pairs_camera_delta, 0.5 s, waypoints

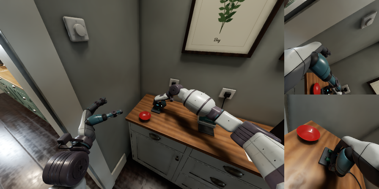R 151 127 875, 0 84 54, -86 -27 42, 0, tips 24 50 131, 28 64 134, 9 54 86. L -156 56 464, 67 -46 58, 74 33 -59, 119, tips 21 13 152, 30 -130 154, 6 -130 154. Camera 607, 0 -84 -54

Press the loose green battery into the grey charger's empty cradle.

R: position x=+0 y=-1 z=+0 rotation rx=-0.2 ry=+0.0 rz=-0.1 thumb thumb_x=+0 thumb_y=-8 thumb_z=+3 index index_x=-1 index_y=+9 index_z=+1 middle middle_x=+0 middle_y=+0 middle_z=+5 | L: position x=+0 y=-1 z=+2
